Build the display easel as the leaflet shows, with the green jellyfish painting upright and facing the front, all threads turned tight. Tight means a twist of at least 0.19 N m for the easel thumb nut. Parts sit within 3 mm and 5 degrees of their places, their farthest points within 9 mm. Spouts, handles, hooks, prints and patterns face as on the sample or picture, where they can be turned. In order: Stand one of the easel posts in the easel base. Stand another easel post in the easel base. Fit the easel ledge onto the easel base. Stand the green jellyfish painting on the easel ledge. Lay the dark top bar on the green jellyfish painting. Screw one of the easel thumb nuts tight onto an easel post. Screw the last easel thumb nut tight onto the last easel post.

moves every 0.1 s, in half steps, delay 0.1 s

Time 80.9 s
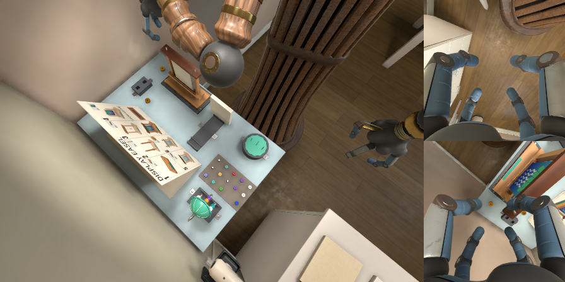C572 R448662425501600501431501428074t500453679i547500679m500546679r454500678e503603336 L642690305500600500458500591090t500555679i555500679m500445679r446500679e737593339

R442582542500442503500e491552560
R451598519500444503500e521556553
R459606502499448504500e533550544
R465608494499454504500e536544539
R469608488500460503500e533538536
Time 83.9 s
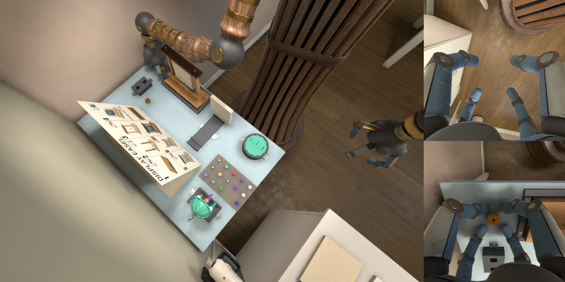C572 R429729429500600500505500400047t500467678i534500678m500534678r466500678e508630368 L642690305500600500458500591090t500555679i555500679m500445679r446500679e737593339

Rt500500501i499500500m500499500r500500501
R499500502i502500502m500502502r497500502
Rt500504500i497500501m500497501r503500501
hold
Rt500504500i495500500m500495500r505500500
Rt500504500i495500500m500494500r506500500
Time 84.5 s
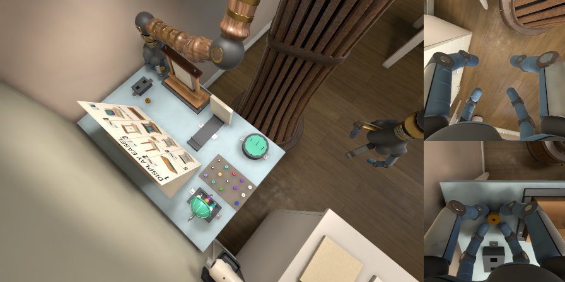C572 R429729429500600500505500400037t500472679i529500679m500529679r471500679e508630368 L642690305500600500458500591090t500555679i555500679m500445679r446500679e737593339

Rt500504500i495500500m500495500r506500500
Rt500504500i495500500m500495500r505500500
Rt500504501i494500500m500494500r506500500
Rt500504501i494500500m500494500r506500500
Rt500505500i494500500m500494500r506500500
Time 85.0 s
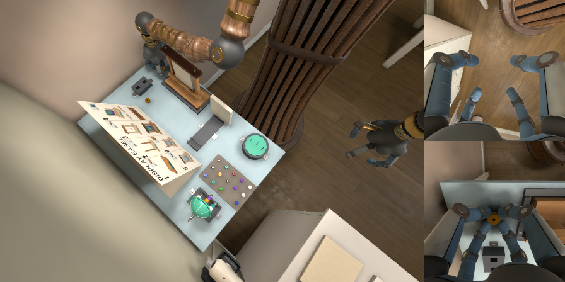C572 R429729429500600500505500400024t500478679i522500679m500521679r478500679e508630368 L642690305500600500458500591090t500555679i555500679m500445679r446500679e737593339

Rt500503498i495500497m500495497r505500497
Rt500506496i490500494m500490494r510500494
Rt500510493i485500490m500485490r516500490
Ri485500491m500485491
R500496503
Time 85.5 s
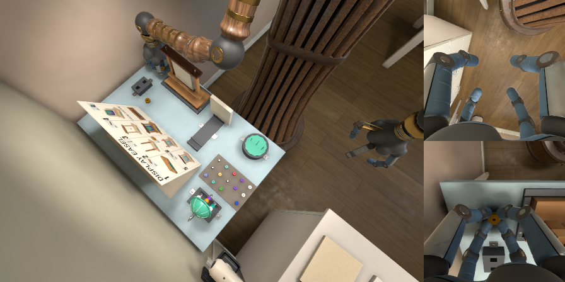C572 R429729429500600500505500400020t500479679i519500679m500519679r480500679e508630368 L642690305500600500458500591090t500555679i555500679m500445679r446500679e737593339

R500480503t500509495
R500462500
R496450502
R494440505e491492489
R488424506498496499500e485488487
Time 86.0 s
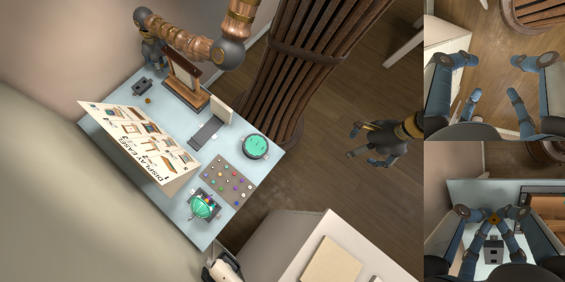C572 R429722429499600500505500400019t500480678i519500679m500519678r481500679e509629366 L642690305500600500458500591090t500555679i555500679m500445679r446500679e737593339

R486408505498494499500e485488487
R491396496501494498500e491488481
R498388486501492498500e496486475
R506386478498492499500e499484474
R513388475498492499500e503486475
